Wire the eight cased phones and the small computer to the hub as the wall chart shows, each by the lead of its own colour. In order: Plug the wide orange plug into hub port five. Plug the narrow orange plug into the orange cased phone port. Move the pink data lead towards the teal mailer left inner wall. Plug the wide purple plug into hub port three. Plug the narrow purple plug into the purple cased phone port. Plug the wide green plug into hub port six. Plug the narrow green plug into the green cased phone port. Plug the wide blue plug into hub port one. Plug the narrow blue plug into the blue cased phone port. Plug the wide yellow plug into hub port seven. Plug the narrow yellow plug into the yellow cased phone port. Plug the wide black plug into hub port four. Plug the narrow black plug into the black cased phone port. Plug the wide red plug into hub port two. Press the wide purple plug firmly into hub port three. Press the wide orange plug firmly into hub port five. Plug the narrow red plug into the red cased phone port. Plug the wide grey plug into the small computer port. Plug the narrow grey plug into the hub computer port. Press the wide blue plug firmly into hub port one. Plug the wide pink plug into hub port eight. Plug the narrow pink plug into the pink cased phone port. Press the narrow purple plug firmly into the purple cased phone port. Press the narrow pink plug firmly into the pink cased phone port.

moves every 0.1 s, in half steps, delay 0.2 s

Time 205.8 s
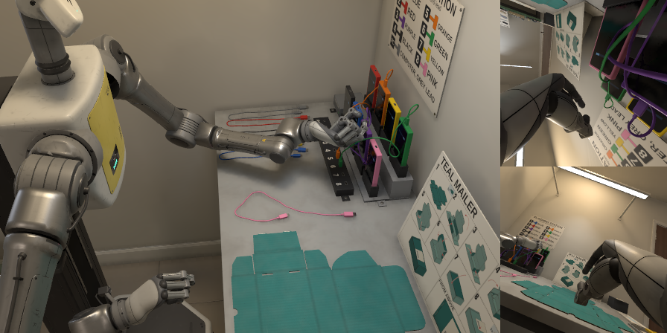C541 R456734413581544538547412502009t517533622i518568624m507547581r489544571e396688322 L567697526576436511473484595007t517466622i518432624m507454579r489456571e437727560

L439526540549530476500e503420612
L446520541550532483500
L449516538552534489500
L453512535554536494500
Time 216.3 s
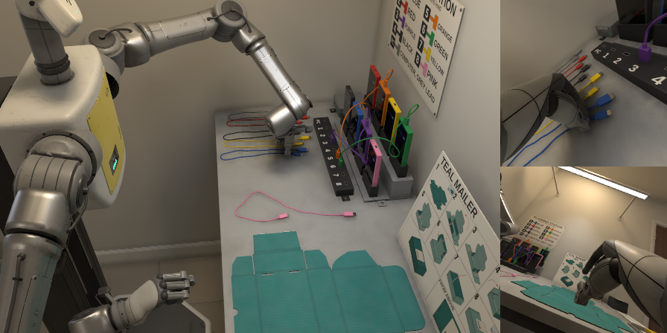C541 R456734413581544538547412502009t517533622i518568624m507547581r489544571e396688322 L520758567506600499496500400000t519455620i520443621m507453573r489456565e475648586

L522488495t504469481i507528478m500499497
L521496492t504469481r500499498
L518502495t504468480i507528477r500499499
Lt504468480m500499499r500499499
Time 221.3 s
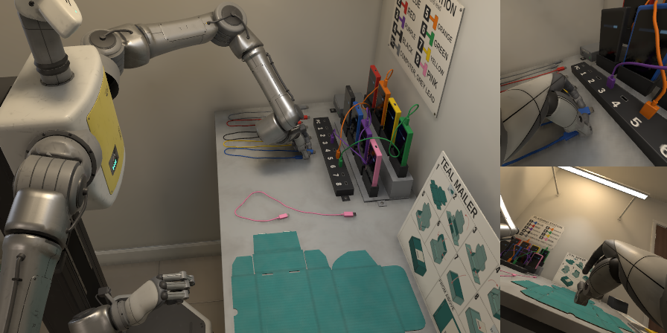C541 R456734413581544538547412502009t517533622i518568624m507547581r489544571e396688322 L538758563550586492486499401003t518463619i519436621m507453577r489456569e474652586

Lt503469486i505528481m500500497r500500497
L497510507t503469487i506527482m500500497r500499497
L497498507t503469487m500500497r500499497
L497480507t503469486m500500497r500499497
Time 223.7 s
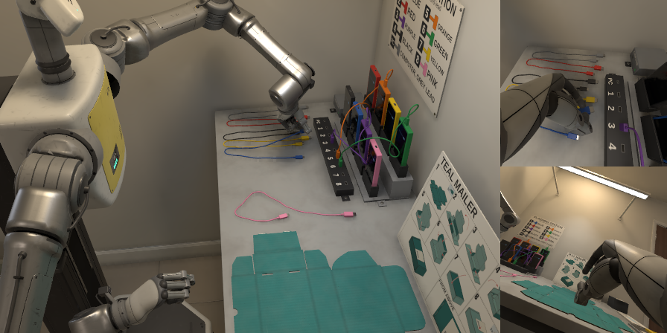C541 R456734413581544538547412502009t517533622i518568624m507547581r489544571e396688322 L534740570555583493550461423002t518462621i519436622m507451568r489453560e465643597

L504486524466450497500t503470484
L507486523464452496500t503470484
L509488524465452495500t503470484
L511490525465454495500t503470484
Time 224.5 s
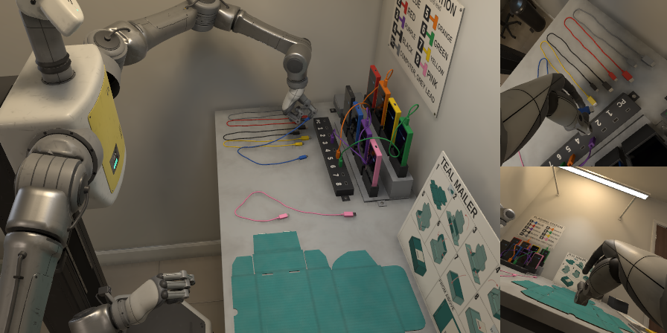C541 R456734413581544538547412502009t517533622i518568624m507547581r489544571e396688322 L538735580563578495578437501002t518461621i519436622m507451568r489453560e454648606

L525502514461456489500t503470484
L526506510459458488500t503470484
L527508504458460485500t503470484
L526510501457462484500t503470484
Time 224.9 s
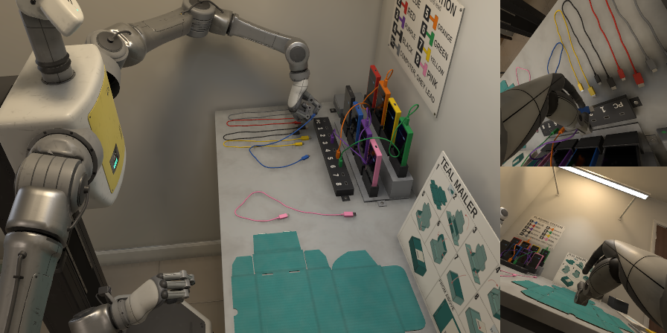C541 R456734414581544538547412502009t517533622i518568624m507547581r489544571e396688322 L545735584570571495564440548002t518461621i519436622m507451568r489453560e448657609

L526512501457462484500t503470484
L523514502457460482500t503470484
L520514500457460482500t503470484
L515514505457462482500t503470484
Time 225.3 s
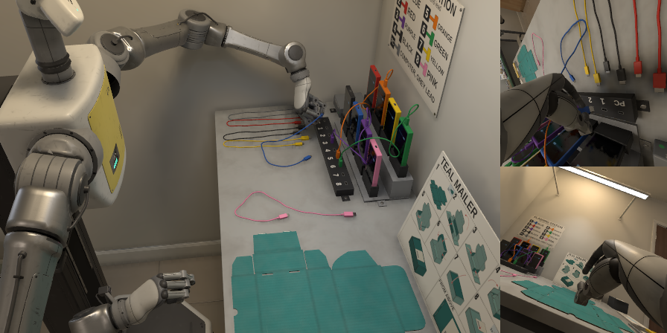C541 R456734414581544538547412502009t517533622i518568624m507547581r489544571e396688322 L551737585579562496539455580002t518461621i519436622m507451568r489453560e443669609

L513514506457462482500t503470484
L508516506459460483500t504467483i507531479
L505514504461462484500t504467483
L503512504465466486500t504467483
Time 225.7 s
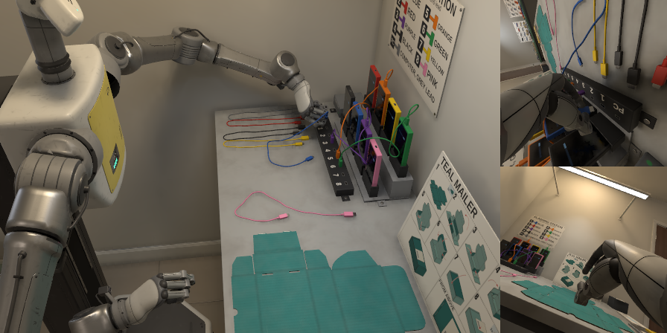C541 R456734414581544538547412502009t517533622i518568624m507547581r489544571e396688322 L555740587584554501513477596002t518461621i519436622m507451568r489453560e437679609

L502510501470472488500t504467482i507532478
L501510498478480490500t504467482i507532477
L499510497486486493500t504467482
L497512496t504469483i507531479
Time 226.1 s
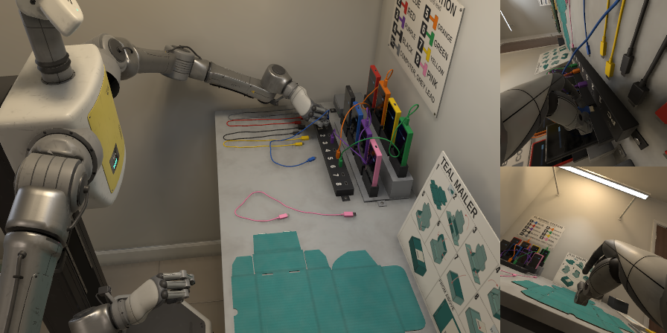C541 R456734414581544538547412502009t517533622i518568624m507547581r489544571e396688322 L556742589587548509488503599001t518460621i519435623m507451568r489453560e428695604

L499508497t503472486i506529482
L499504497t503477489i505524486m500499498r500500499
Lt502482492i504519490r500499499
Lt501485494i503517492m500500499r500500499
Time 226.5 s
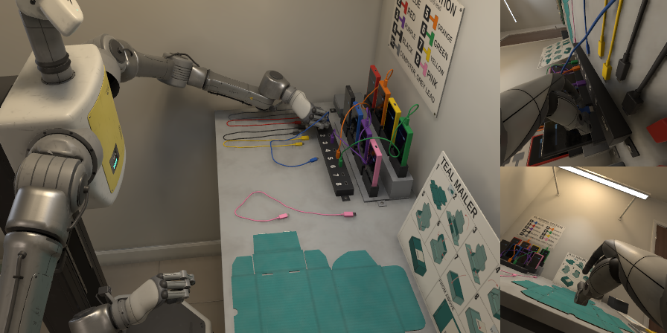C541 R456734414581544538547412502009t517533622i518568624m507547581r489544571e396688322 L556745589588547511485506599002t518461622i519435623m507451567r489453560e427698603

Lt501484494
Lt501484494m500501501r500501501
Lt501484494m500500501
L497498496t501484493
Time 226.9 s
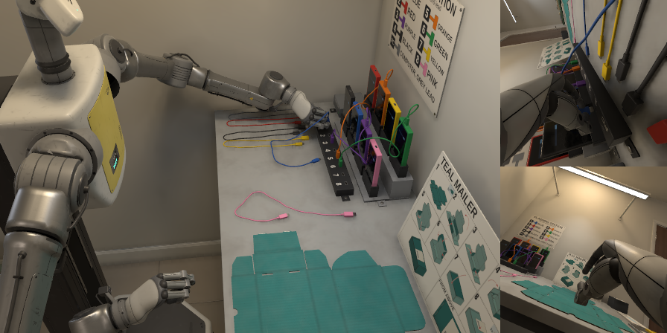C541 R456734414581544538547412502009t517533622i518568624m507547581r489544571e396688322 L556745589588547511485506599002t518461622i518435624m507451566r489453559e427698603

Lt501484493m500500501
Lt501484493
L498496499t501484494
Lt501484494
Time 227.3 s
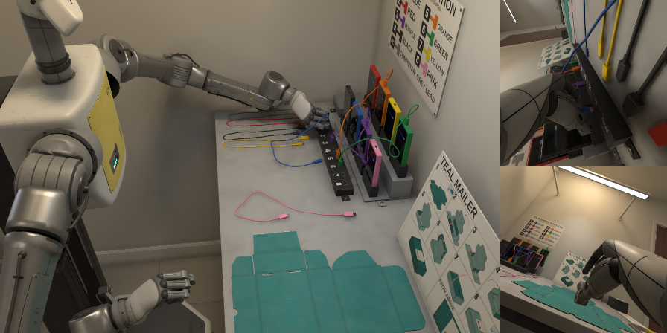C541 R456734414581544538547412502009t517533622i518568624m507547581r489544571e396688322 L556745588588547511485505599002t518461622i518435624m507451567r489454560e427698603

Lt501484494
Lt501484493
Lt501484493
L498498499499500502500t501484493
L496500500499500506500t501484494
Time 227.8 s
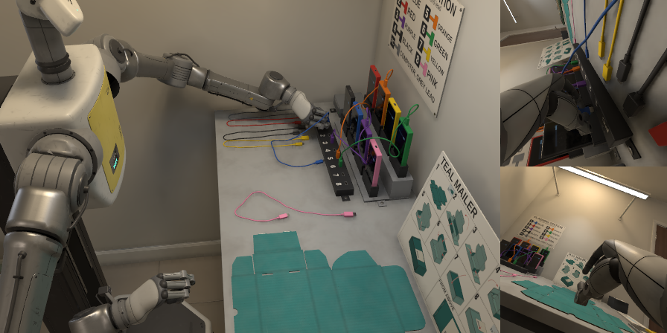C541 R456734414581544538547412502009t517533622i518568624m507547581r489544571e396688322 L556744588588547511485505599002t518461622i518435624m507451568r489454560e427698603

L495504502501500507500t501484494
L496506500t501484494
L497506501t501484493
Lt501483493
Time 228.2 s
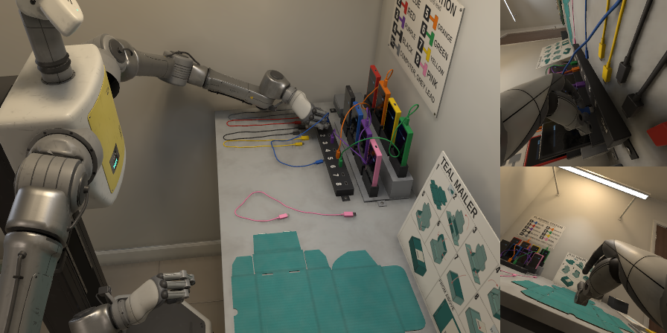C541 R456734414581544538547412502009t517533622i518568624m507547581r489544571e396688322 L555746589586550511485505599002t518461622i518435624m507451568r489454560e428696603

Lt502482492i504519490
Lt502482492
Lt502480492i504520489
L498502499t503475488i506525485
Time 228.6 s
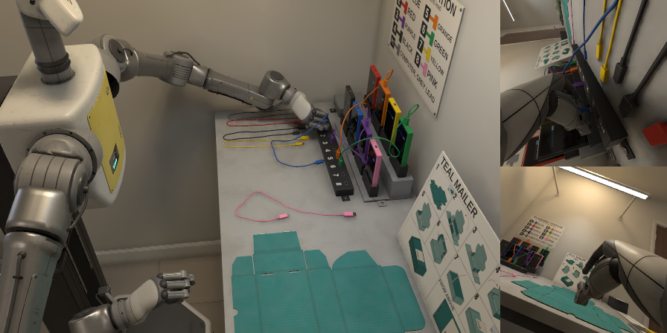C541 R456734413581544538547412502009t517533622i518568624m507547581r489544571e396688322 L555746589586550511485505599002t518461622i518435624m507451568r489454560e428697603

L498508499499500502500t503472486i506528482
L500512500t504469483i507530479
L500514500t505466481i508533476
L498518499t505466481
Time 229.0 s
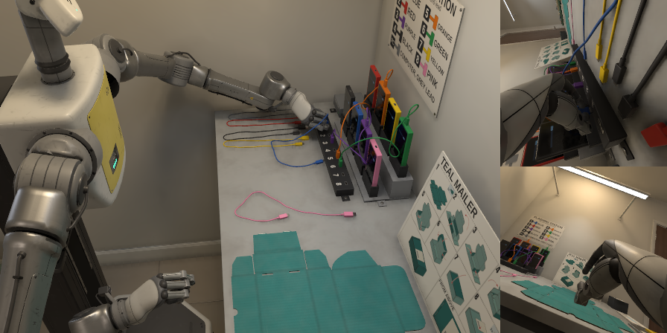C541 R456734413581544538547412502009t517533622i518568624m507547581r489544571e396688322 L555747589586550510485505599002t518461622i519435623m507451568r489454560e429697603

L498520499t504466481
L498520499t504466481
Lt504466481
Lt504466481
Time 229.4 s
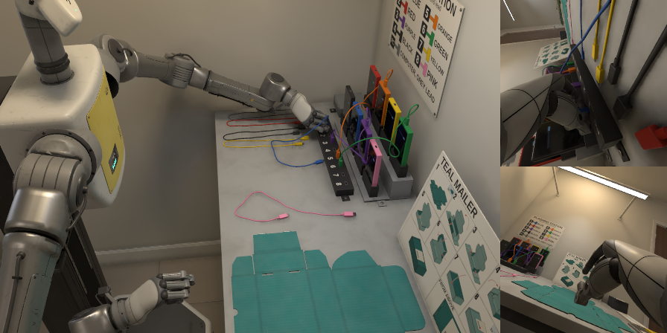C541 R456734413581544538547412502009t517533622i518568624m507547581r489544571e396688322 L555748589586550510485505599002t518461621i519435623m507451568r489454560e429698602

Lt504466481
Lt504466481
R499490502 L498510499t504469483i507531478m500500501r500500501
R499474502502500496500 L496502498t502481492i504521489m500501505r500502504
R499476502 L496498498t500497499i501505498m500502508r500500507
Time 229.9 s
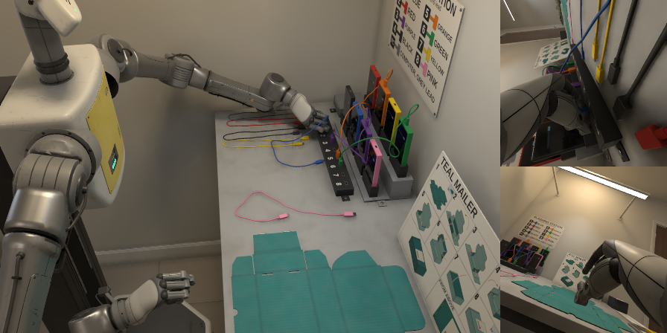C541 R456733413581544538547412502009t517533622i518568624m507547581r489544571e396688322 L555748589586550510485505599002t518461621i519435623m507451568r489454560e429698602

R497502501500500500500 Lt499505501i499497500m500501507r500502509
R496520498498500504500 L497498501t499505501m500500507r500502508
R498516499 Lt499504500i499497500m500500502r500502507
Lm500500502r500501505
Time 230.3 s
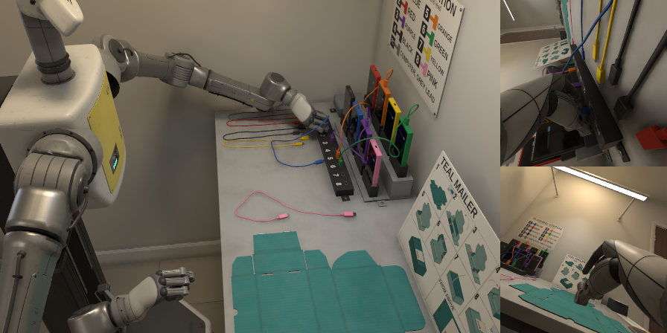C541 R456733414581544538547412502009t517533622i518568624m507547581r489544571e396687322 L555748589586551510485505599006t517465622i518433624m507453576r489456569e429697602

Lt500501500m500500502
L493494497t500499500i500501500
L482488496m500500502
L476478495r500499499
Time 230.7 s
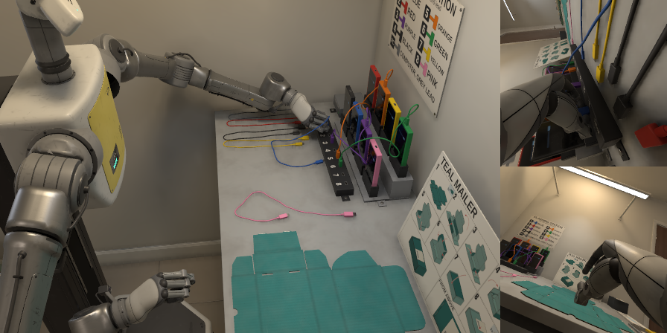C541 R456733414581545538547412502009t517533622i518568624m507547581r489544571e396688322 L555748589586551510485505599009t517467622i518431624m507453579r489457574e429697602

L472466494
L477454492r500499498
L488442492500502500500r500500498
L497444488507512499500
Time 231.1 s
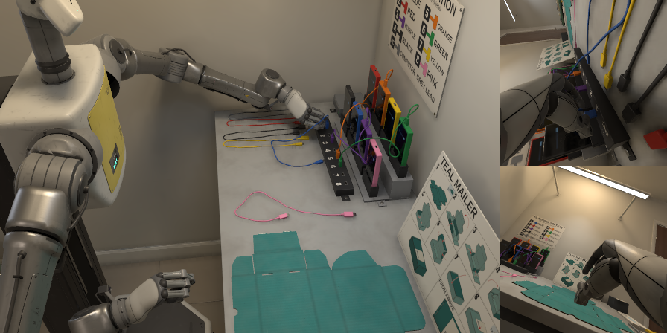C541 R456733414581545538547412502009t517533622i518568624m507547581r489544571e396688322 L550742587586551511485505599007t517466622i518432624m507453580r489456573e423693607

L503454475517532497500
L504468467525548498500e549450508
L501474461528554497500e558450503
L495476458529556500500
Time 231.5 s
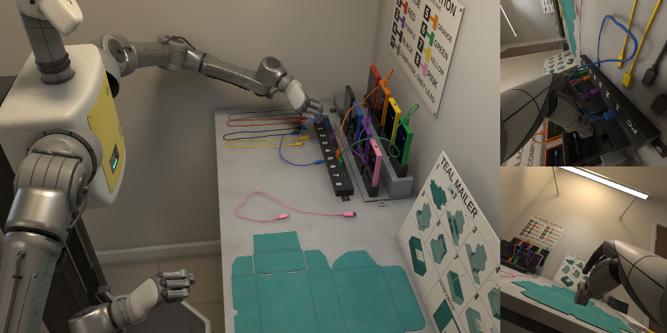C541 R456733414581545538547412502009t517533622i518568624m507547581r489544571e396688322 L551732582587549499505494600007t517466622i518433624m507453580r489456571e427684611

L488478459530556501500
L485482462532554502500
L481484465531552504500
L479486470533552504500
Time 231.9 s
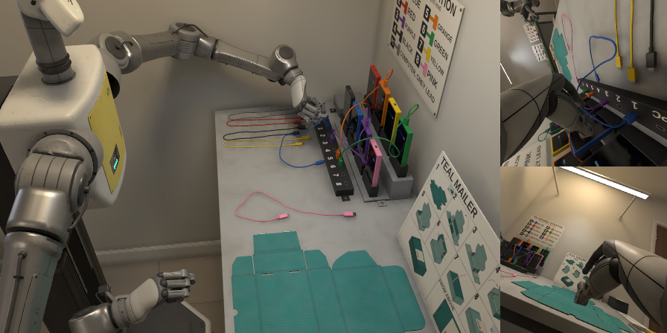C541 R456733414581545538547412502009t517533622i518568624m507547581r489544571e396688322 L549729574584550478538475589007t517466622i518432624m507453580r489456571e435676611

L477490474535552505500
L477494474535552505500
L479498470535552505500
L482502467535552505500
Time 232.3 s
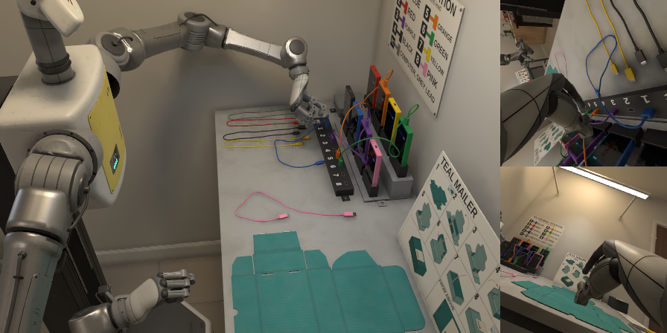C541 R456733414581545538547412502009t517533622i518568624m507547581r489544571e396688322 L544727567569561461570456556007t517466622i518432624m507453580r489456571e446665608

L486506465535552505500
L488512464535552505500
L488516464535552505500
L493520464535550505500
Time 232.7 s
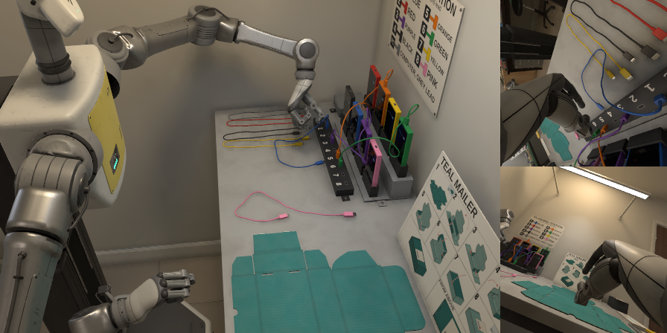C541 R456733414581545538547412502009t517533622i518568624m507547581r489544571e396688322 L540729560551573455585450515007t517466622i518432624m507453580r489456571e457659602

L494522466537550506500
L495524469537550506500
L497528472537550506500
L499530473537550506500
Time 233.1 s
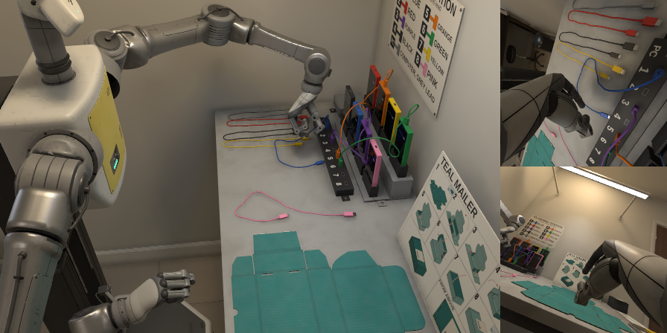C541 R456733414581545538547412502009t517533622i518568624m507547581r489544571e396688322 L538735553532586460584455470007t517466622i518432624m507453580r489456571e468655593

L500532476537550506500
L501534478539548507500
L502536481539548507500
L501534483536546508500
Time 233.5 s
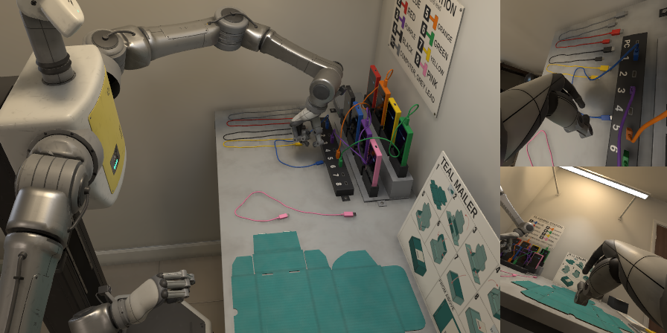C541 R456733414581545538547412502009t517533622i518568624m507547581r489544571e396688322 L538742549516596476568472432007t517466622i518432624m507453580r489456571e478654580

L500532487532542506500
L501526489528534506500
L501520494522526506500
L500512496514516502500
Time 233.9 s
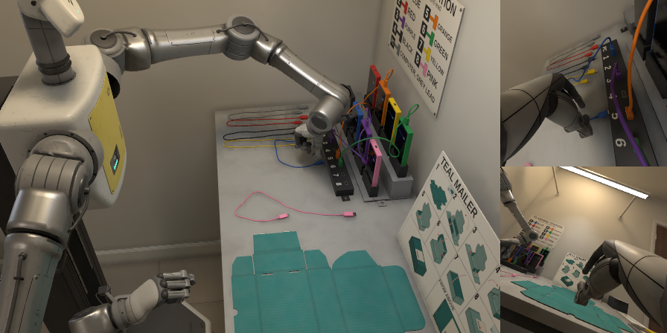C541 R456733413581545538547412502009t517533622i518568624m507547581r489544571e396688322 L538748547507600494546491412007t517466622i518432624m507453580r489456571e484655571

L498504499506508501500
hold
hold
hold
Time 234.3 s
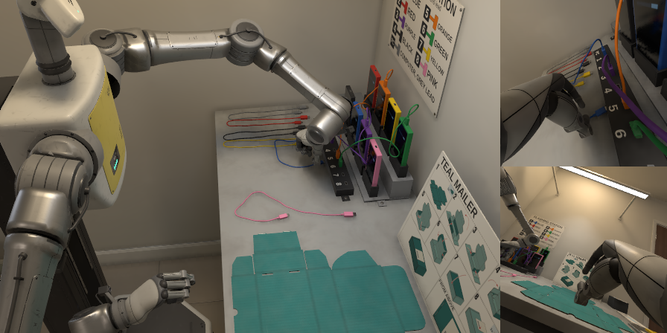C541 R456733413581545538547412502009t517533622i518568624m507547581r489544571e396688322 L538751547504600502537500407007t517466622i518432624m507453580r489456571e487656565

hold
hold
L496500503
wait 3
L511512501500504500500
L522524501500506500500
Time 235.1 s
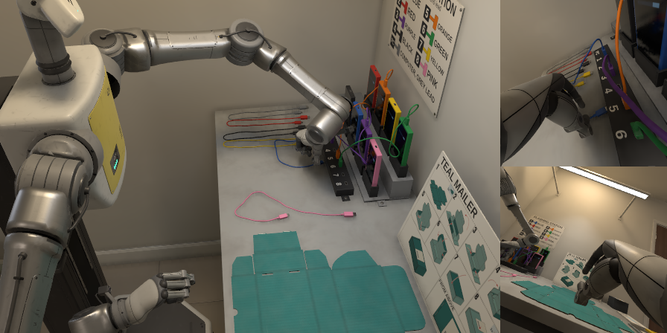C541 R456733413581545538547412502009t517533622i518568624m507547581r489544571e396688322 L538751547505600502537500407007t517466622i518432624m507453580r489456571e486656565

L517530501
L507526503499502497500
L499526502
L496524503
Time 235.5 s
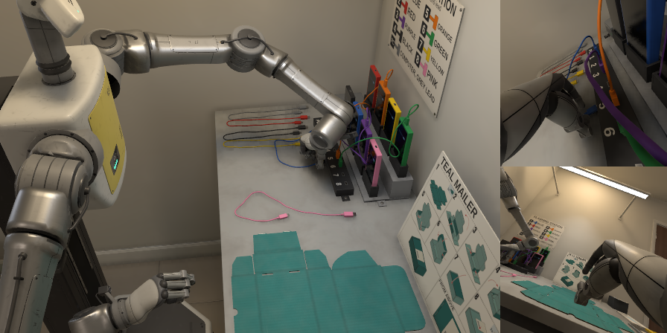C541 R456733413581545538547412502009t517533622i518568624m507547581r489544571e396688322 L542756547504600502535500406007t517466622i518432624m507453580r489456571e487660561

L497520501
Lt500497500i500502501
Lt501490498i502508498m500500497r500500497
Lt502482494i503516493
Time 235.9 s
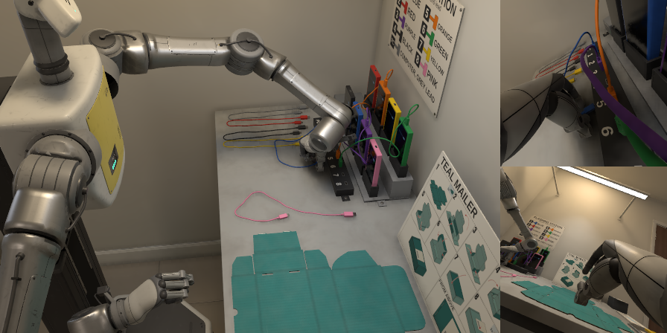C541 R455733413581544538547412502009t517533622i518568624m507547581r489544571e396688322 L542758547506600502535500406006t517466621i519433622m507453580r489456571e487662560

Lt502476491i504521489m500500496r500500497
Lt503470486i505525484m500500497r500500497
Lt503470486m500500497r500500497
Lt503470486i505526484m500500497r500500497
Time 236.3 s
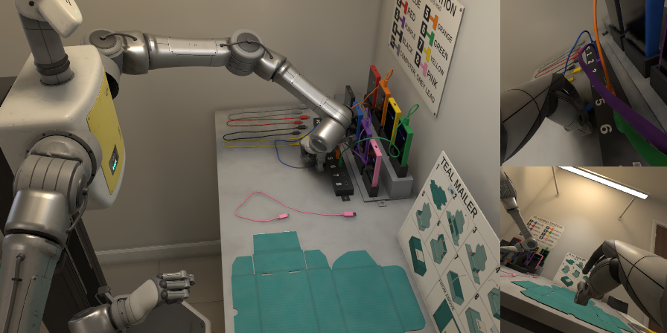C541 R456733413581544538547412502009t517533622i518568624m507547581r489544571e396688322 L542758547506600501534499406000t518461619i520438620m507453576r489456568e487662560

Lt503470486m500500497r500499497
Lt503470486m500500497r500499497
L498512504t503470485m500500497r500499497
L498500504t503470485m500500497r500499497
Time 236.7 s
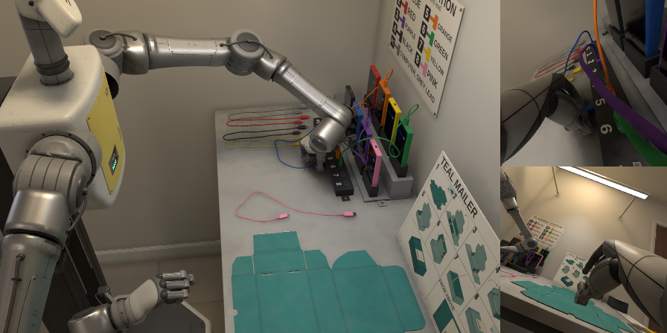C541 R456733413581544538547412502009t517533622i518568624m507547581r489544571e396688322 L542758547506600501534499406000t518461620i520438620m507453572r489456564e487662560

L497482505t503470485m500499497
L497448505t503470485i505526482r500499498
L497422501t504470484r500499499
L498438499t504467482i506529479m500499499
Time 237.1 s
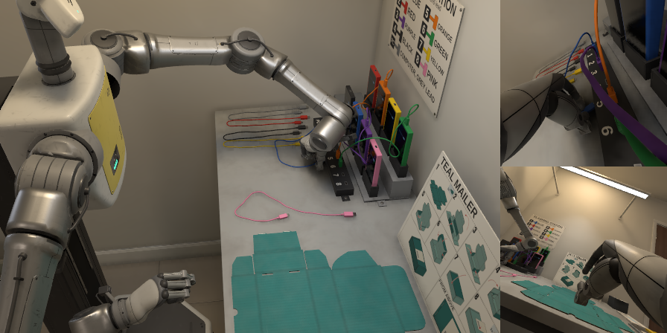C541 R456733414581545538547412502009t517533622i518568624m507547581r489544571e396688322 L542756547505600501534499406000t518460621i520438622m507452569r489455561e487661561

Lt504467481r500499500
Lt504469483i506528481
Lt503474486i505526484m500499499r500499499
L496498503t502479489i504522487m500499498r500499498
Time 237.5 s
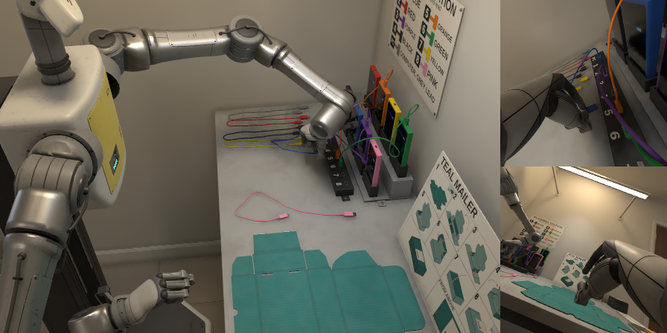C541 R456733413581545538547412502009t517533622i518568624m507547581r489544571e396688322 L542746547505600501534499406000t518458622i519438623m507451568r489453560e487654564

Lt502483492i504518491
L495492502496496498500t502483492i503517491
L494482504491486496500t502483492m500501501r500500501
L489468506482474492500t502483493
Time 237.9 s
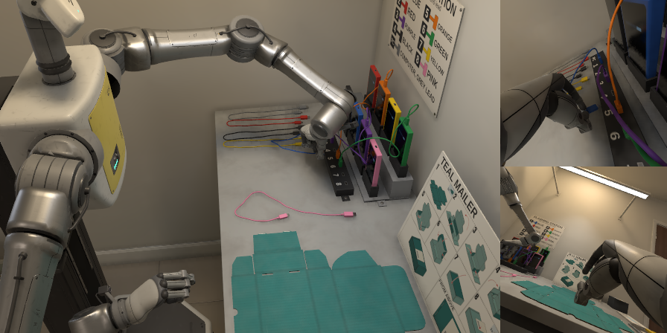C541 R456733413581545538547412502009t517533622i518568624m507547581r489544571e396688322 L541746547505600501534499406000t518459622i519439623m507450566r489453558e487654564

L485456508473464487500t502483493
L482446511467458485500t502481491i503519489m500500501r500501501
L481440513466454484500t503477488i505522486
L482438514465450486500t503474486i505526483
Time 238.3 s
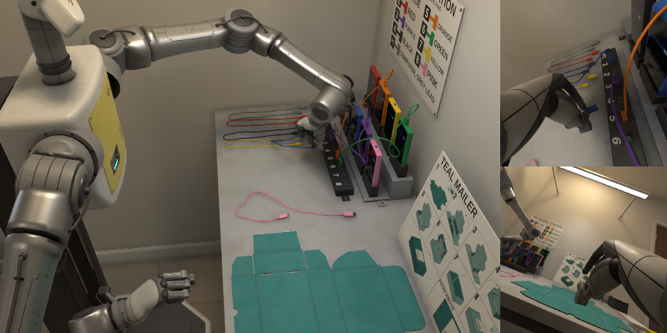C541 R456733413581544538547412502009t517533622i518568624m507547581r489544571e396688322 L540739548514598489552483416000t518458623i519439624m507451567r489453560e483651572

L486440516465448486500t504471484i505528480
L490440517467450487500t504467481i507531477
L492442518467450487500t505464477i508533473
L497442521467448487500t505464477
